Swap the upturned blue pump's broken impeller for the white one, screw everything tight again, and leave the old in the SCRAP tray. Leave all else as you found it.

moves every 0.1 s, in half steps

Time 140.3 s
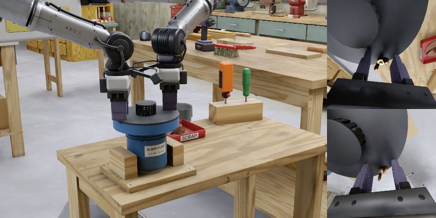C516 R469592545500600500512500401042e395513532 L501592567500600500488500599042e528518639

R500500500500392500500 L498500499500392500500
R500500500500392500500e498506499 L500500500499392502500e500502500
R500500500500392500500 L502500501500392500500
R500500500500392500500e498500499 L503500499500392500500
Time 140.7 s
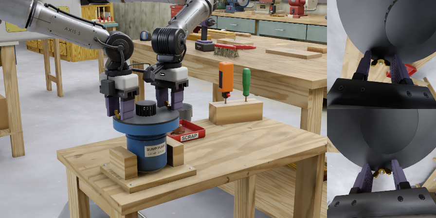C516 R469591545500600500581500442042e394515531 L501591566500600500419500559042e528518639

R498502499500392500500 L498500499500392500500
R500500500500390500493 L497500501499390502493e501502503
R500500500500392500500 L500500500497390501500
R500498500500400500460 L503500499500400500460
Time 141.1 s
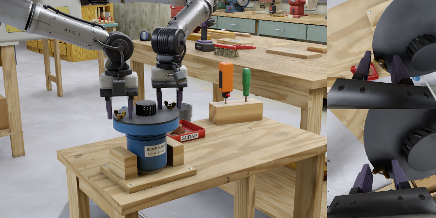C516 R469591545500600500599500510042e394516531 L501591566500600500400500490042e528519639

R500500500500434500460e500500500 L500500500500436500460
R500500500500476500467 L498500499500476500465
R502500501500500500500 L500500500500500500500
R503500499500518500500 L499500502500518500500
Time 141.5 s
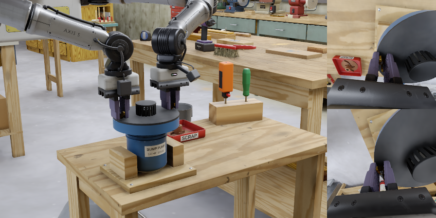C516 R469592545500600500588500547014e394516531 L501591566500600500411500453014e528520639

R503500499500554500500 L499500502500554500500
R503500499498590499500e500492500 L499500502500590500500e499492497
R503500499498608499500 L499500502500608500500
R503500499500610500500e504496502 L499500502501610498500
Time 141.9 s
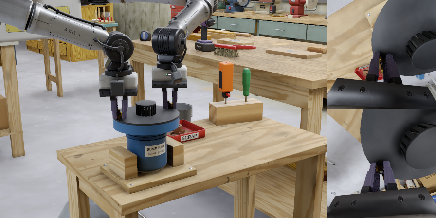C516 R469592545500600500600500501013e394516531 L501591566500600500400500499013e528519639

R500500500500610500500 L499500502501610498500
R500500500500610500500e502490501 L499500502501610498500e498492495
R500500500500610500500 L499500502501610498500
R500500500500610500500 L499500502501610498500
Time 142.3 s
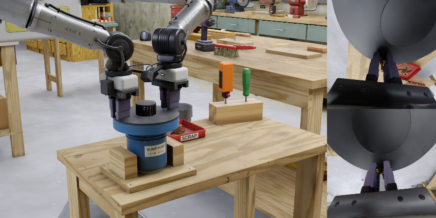C516 R469592545500600500568500427013e395515531 L501592566499600500431500573013e528518639

R500500500500610500500e504492502 L499500502501610498500e498492492
R499500502500608500500 L499500502501610498500
R499500502500608500500 L499500502501610498500
R499500502500608500500e504490502 L499500502501608498500
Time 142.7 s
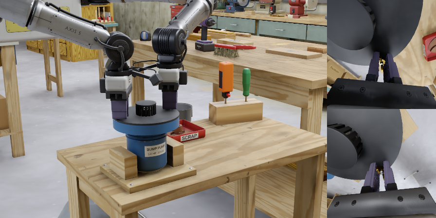C516 R469592545500600500482500402013e395514532 L501592566500600500518500598013e528517639

R499500502500608500500 L499500502501610498500
R499500502500602500529e507490504 L499500502501602498529e498492495
R498500504500566500500 L499500502500564500500
R500500504500524500500 L499500502500524500500
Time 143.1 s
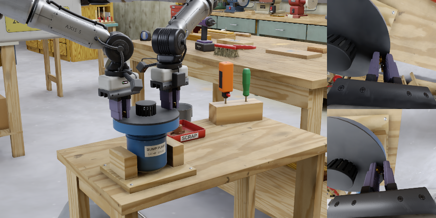C516 R469592544500600500425500433013e396511532 L501592566500600500575500567013e528516638

R499500502500500500500 L499500502500500500500
R501498498500482500500 L500500500500482500500
R501498498500446500500 L501500498500446500500
R500500500500410500500e498506499 L500500500500410500500e500500500
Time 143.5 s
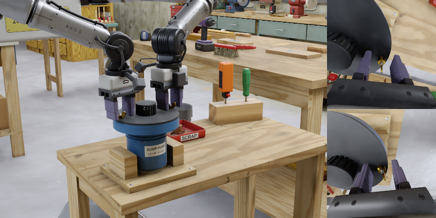C516 R469591545500600500436500423042e395512532 L501592566500600500564500577042e528517638

R499502502500394500500 L500500500500394500500
R500500500500392500500 L500500500500392500500
R498500499500392500500e498506499 L500500500500392500500e499504497
R500500500500392500500 L500500500500392500500
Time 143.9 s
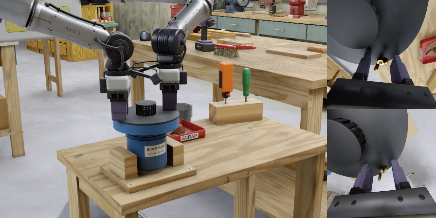C516 R469592545500600500512500401042e395514531 L501592567500600500488500599042e528518638

R500500500500392500500 L501500498498392499500
R500500500500390500500e498504499 L500500500498390499500e501502503
R500500500500390500500 L499500502499390502500
R501500498500392500500e500502500 L500500500499392502500
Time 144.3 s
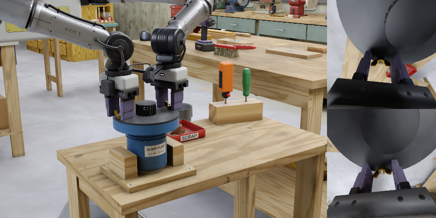C516 R469591545500600500581500442042e394515531 L501592566500600500419500558042e528519639

R500500500500392500500 L500500500500392500500
R500500500500392500493 L500500500500392500493e500500500
R500500500500392500500 L500500500499392502500
R501500498500400500460e500502500 L501500498499400502460
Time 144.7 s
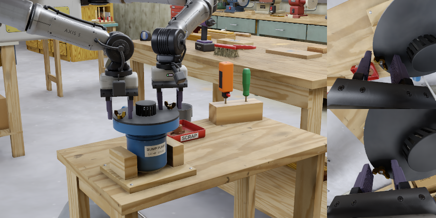C516 R469592545500600500598500520036e394517531 L501592566500600500402500480037e528520639

R500500500500436500464 L500500500500436500463
R500500500500476500500 L500500500500476500500
R501500498501500498500 L500500500500500500500
R503500499501516498500 L500500500500516500500
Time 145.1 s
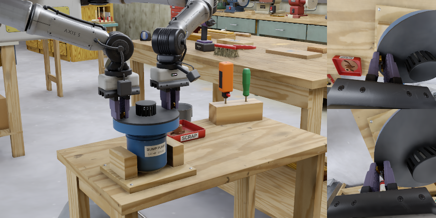C516 R469592545500600500588500547013e394517531 L501592566500600500411500453013e528520639

R503500499500554500500 L500500500500554500500
R503500499498592499500e502490501 L500500500500590500500e499494497
R503500499498608499500 L500500500500606500500
R502500501500610500500 L497500501501610498500e498492495
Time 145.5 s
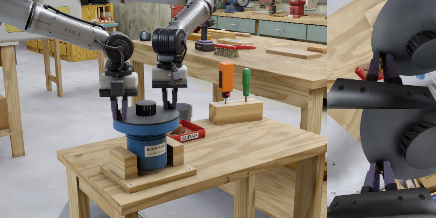C516 R469592545500600500600500491013e394516531 L501592566500600500400500510013e528519639

R500500500500610500500 L497500501501610498500
R500500500500610500500e502494501 L497500501501608498500
R500500500500610500500 L497500501501608498500e498494495
R500500500500610500500 L497500501501610498500
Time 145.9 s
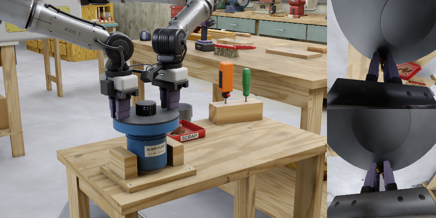C516 R469592545500600500560500420013e394515531 L501592566500600500440500580013e528518639

R500500500500610500500e504492502 L497500501501610498500
R499500502500608500500 L497500501501608498500e498492495
R499500502500608500500 L497500501501608498500
R499500502500608500500 L497500501500608500500
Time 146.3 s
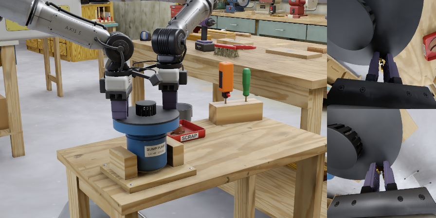C516 R469592545500600500492500400013e395513532 L501592566500600500508500600013e528517638

R499500502500608500500e504492502 L497500501500610500500
R499500502500602500500 L497500501500602500500
R500500504500562500500 L499500502500562500500e498492495
R500500504500522500500 L499500502500522500500
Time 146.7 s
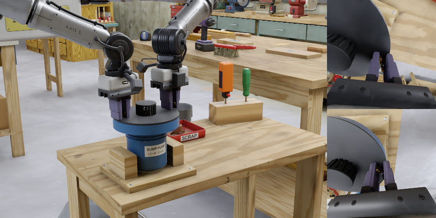C516 R469592544500600500424500435013e396512532 L501592566500600500576500565013e528516638

hold
hold
R500500504500500500529 L499500502500502500529
hold
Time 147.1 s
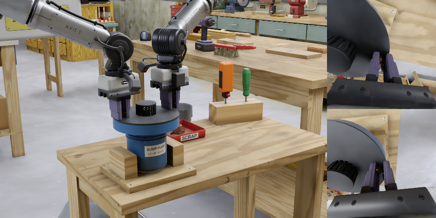C516 R469592544500600500422500437013e396512532 L501592566500600500578500563013e528516638

R500500504500494500500 L499500502500496500500
R499500502500482500500 L499500502500482500500
R498500499500446500500 L499500502500446500500
R501500498500410500500e498506499 L500500500500410500500
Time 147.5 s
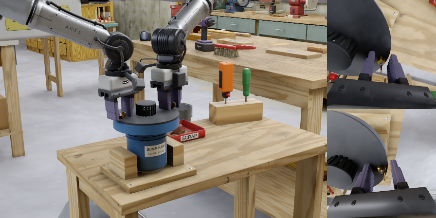C516 R469592545500600500436500423042e395512532 L501592567500600500564500577033e528517638

R500500500500394500500 L500500500500394500500
R500500500499392502500 L500500500500392500500e500502500
R500500500499392502500e502506501 L500502500500392500500
R500500500500392500500 L500500500499392502500
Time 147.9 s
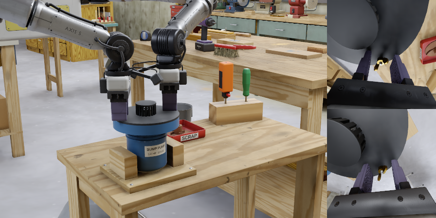C516 R469592545500600500502500400042e395514532 L501592567500600500498500600042e528517638

R500500500500392500500e496506498 L501498498499392502500
R500502500500392500500 L500500500500392500500
R500500500500392500500e500502500 L500500500500392500500e500502500
R498500499500392500500 L500500500500392500500
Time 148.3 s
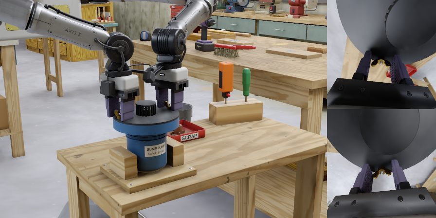C516 R469592545500600500581500442042e394515531 L501592566500600500419500559042e528519639

R500498500500392500500 L500500500500392500500
R500500500500392500493e500502500 L500500500499392502493e501504503
R500500500500390500500 L500500500499390502500
R502500501500398500460 L500500500500398500460
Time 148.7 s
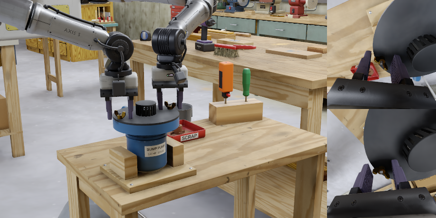C516 R469592545500600500599500510042e394516531 L501592566500600500400500490042e528520639

R500500500500436500460 L500500500500436500460
R500500500500476500460 L500500500500476500460
R501500498500500500464e502494501 L500500500500500500467
R500500500500518500500e504492502 L500500500500518500500e501490498
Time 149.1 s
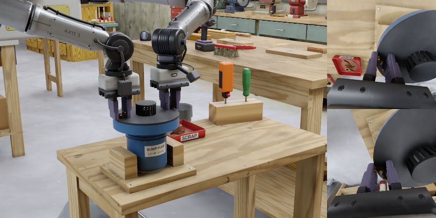C516 R469592545500600500588500547018e394517531 L501592566500600500412500453014e528521640

R500500500500554500500 L500500500500554500500
R502500501500590500500 L500500500500590500500
R502500501500606500500e505494503 L498500499500606500500
R502500501500610500500 L498500499501608498500
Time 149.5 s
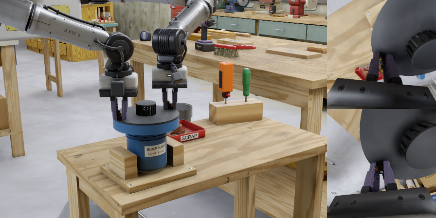C516 R469592545500600500600500491013e394516531 L501592566500600500400500510013e528519639

R502500501500610500500 L498500499501608498500
R502500501500608500500e502494501 L498500499500610500500e498492495
R502500501500610500500 L498500499500610500500
R502500501500608500500e505494503 L497500501501608498500
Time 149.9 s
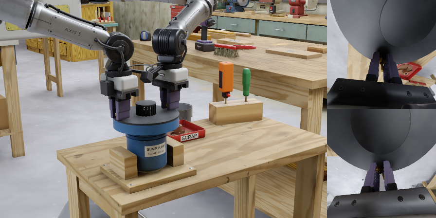C516 R469592545500600500560500420013e394515531 L501592566500600500440500580013e528518639

R500500500500608500500 L497500501501608498500
R499500502500608500500e506492501 L497500501500610500500e499494497
R499500502500608500500 L497500501500608500500
R501500503500608500500 L497500501500608500500
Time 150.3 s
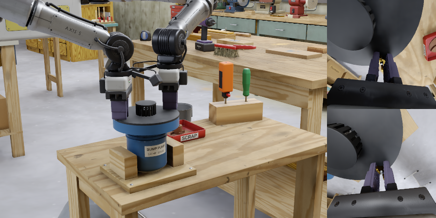C516 R469592545500600500492500400013e395513532 L501592566500600500508500600013e528517638

R501500503500608500500e504492502 L497500501501610498500e499490497
R501500503500602500529 L497500501501602498529
R501500503500566500500 L497500501500564500500
R501500503500524500500 L496500503500524500500
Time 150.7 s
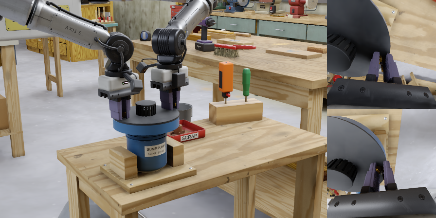C516 R469592545500600500423500436013e395513532 L501592566500600500576500565013e528516638

R501500503500500500500 L498500504500500500500
R501500503500482500500 L502500501500482500500
R500500500500446500500e502496501 L503500499500446500500
R498498499500410500500 L500500500500410500500
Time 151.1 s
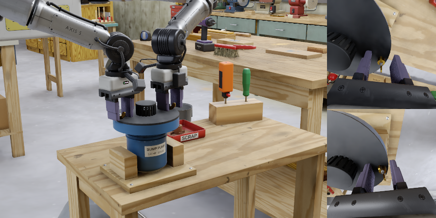C516 R469592545500600500436500423040e396512532 L501592566500600500564500577042e528517638

R500498500500394500500 L500500500499394502500e500500500
R500502500500392500500 L500500500499392502500
R500500500500392500500 L500500500500392500500
R500500500500390500500e498504499 L500500500500392500500e500502500
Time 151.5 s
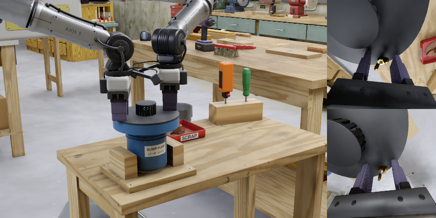C516 R469592545500600500512500401042e395515531 L501592566500600500488500599042e528518638

R500500500500392500500 L500500500500392500500
R501500498500392500500e500502500 L500500500500392500500
R500500500500392500500 L500500500499392502500
R500500500500392500500 L500500500499392502500
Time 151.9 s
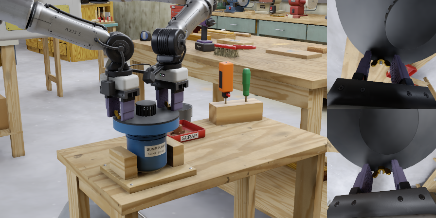C516 R469592545500600500581500442042e394515531 L501592566500600500419500559042e528519639

R500500500500392500500e498502499 L500500500500392500500e500504500
R500500500500392500493 L500500500500392500493
R500500500500392500500 L498500499500392500500
R500500500500400500460e500504500 L500500500500398500460e501502503
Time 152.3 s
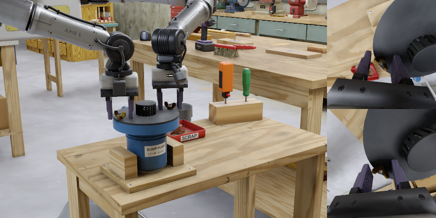C516 R469592545500600500599500510042e394517531 L501592566500600500400500490042e528520639

R500502500500434500460 L500500500500434500460
R501500498500476500464 L500500500500476500460
R500500500500500500500 L500500500500500500465
R500500500501516498500 L500500500500518500500
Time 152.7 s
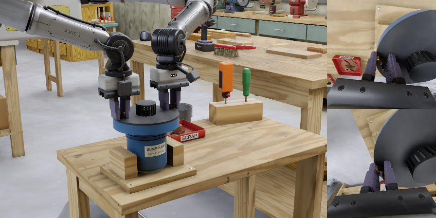C516 R469592545500600500588501547015e394517531 L501592566500600501412500453022e528520639

R502500501501552498500e498496499 L500500500500554500500
R502500501500588500500 L500500500500586500500
R502500501500602500500e505492503 L500500500500602500500
R502500501500606500500 L498500499500606500500
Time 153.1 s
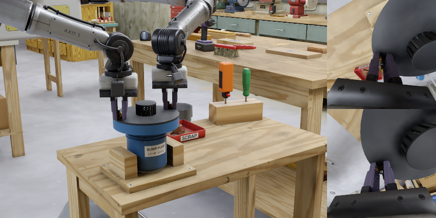C516 R469592545500600500600500493013e394516531 L501592566500600500400500508013e528520639

R502500501500606500500 L498500499500606500500e499494497
R502500501500606500500 L498500499500604500500
R502500501500606500500 L497500501501604498500
R502500501500604500500e502490501 L497500501501604498500e498492495
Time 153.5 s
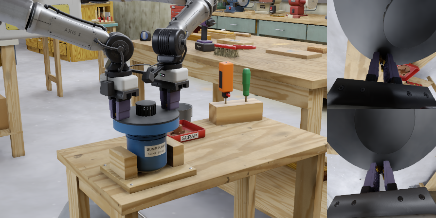C516 R469592545500600500564500423013e394515531 L501592566500600500436500577013e528519639

R502500501500604500500 L497500501501606498500
R502500501500604500500 L497500501500606500500
R501500503500606500500e502492501 L497500501500606500500e499494497
R501500503500606500500 L497500501501604498500
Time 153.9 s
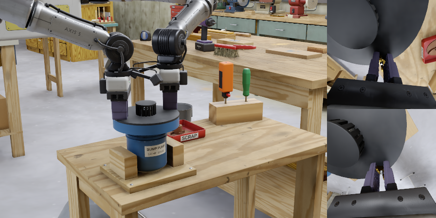C516 R469592545500600500490500401013e395514532 L501592566500600500511500599013e528517638

R501500503500604500500 L497500501501604498500
R501500503500604500500e505492503 L497500501500606500500e498492495
R501500503500606500500 L497500501500608500500
R501500503500600500500 L499500502500600500500
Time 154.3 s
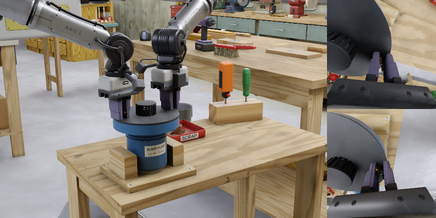C516 R469592545500600500423500437013e395512532 L501592566500600500577500563013e528516638

R501500503500564500500 L499500502500566500500
hold
R501500503500508500500
hold
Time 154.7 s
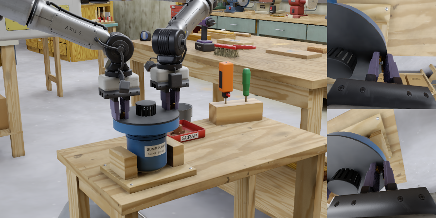C516 R469592545500600500409500459013e395512532 L501592566500600500591500541013e528516638

R501500503500506500529 L499500502500506500528
R501500503500502500500e505492503 L499500502500502500500
R501500503500500500500 L499500502500500500500
R501500503500500500500
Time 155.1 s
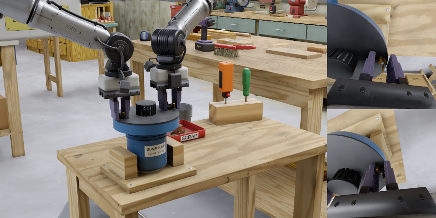C516 R469592545500600500409500459016e396511532 L501592566500600500591500541028e528516638

hold
hold
R498498499 L500498500
R500492500 L500492500
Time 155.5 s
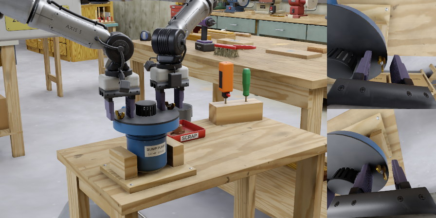C516 R469592545500600500409500459042e396511532 L501592566500600500591500541041e528516638

R500484500 L500484500
R498470499500498500500 L500470500500498500500
R497456496500494500500 L504456502500494500500e503474506
R490446493500482500500 L512448507500482500500e508468515
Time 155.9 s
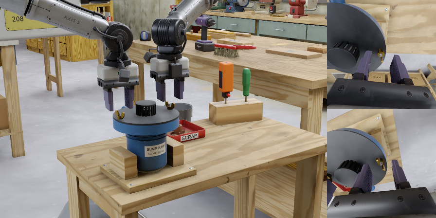C516 R468584545500600500411500455042e395507531 L502584567500600500590500544041e528513639

R481444485500468500500 L522444514500468500500e508472527
R465446477500448500500 L533446522500448500500e511474538
R454448471502432501500 L541448529500432500500e512476545
R453450470502430501500 L545450531500430500500e511478547
